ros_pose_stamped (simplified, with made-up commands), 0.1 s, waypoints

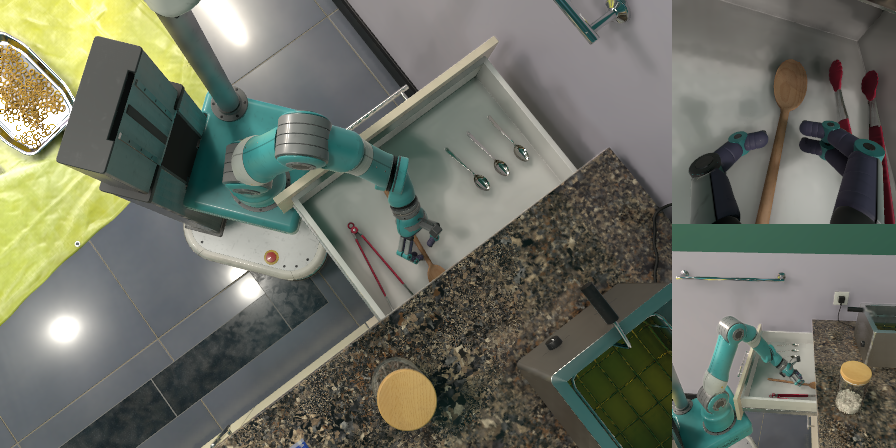R 472 -74 28, 53 -54 -66, -52 -81 25, 28, tips 0 -22 108, 10 21 109, -10 21 109. Camera 309 -195 1302, -3 10 -99, 97 25 -1
pose: {position: {x: 0.4722, y: -0.0739, z: 0.0276}, orientation: {x: 0.886, y: -0.208, z: 0.349, w: 0.222}}
gripper: {position: 0.0280}
thumb: {thumb_x: 0.0000, thumb_y: -0.0219, thumb_z: 0.1084}
index: {index_x: 0.0097, index_y: 0.0205, index_z: 0.1093}
middle: {middle_x: -0.0097, middle_y: 0.0205, middle_z: 0.1093}

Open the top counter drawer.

pose: {position: {x: 0.4722, y: -0.0739, z: 0.0276}, orientation: {x: 0.886, y: -0.204, z: 0.349, w: 0.227}}
gripper: {position: 0.0279}
thumb: {thumb_x: 0.0000, thumb_y: -0.0221, thumb_z: 0.1081}
index: {index_x: 0.0097, index_y: 0.0210, index_z: 0.1087}
middle: {middle_x: -0.0097, middle_y: 0.0210, middle_z: 0.1087}
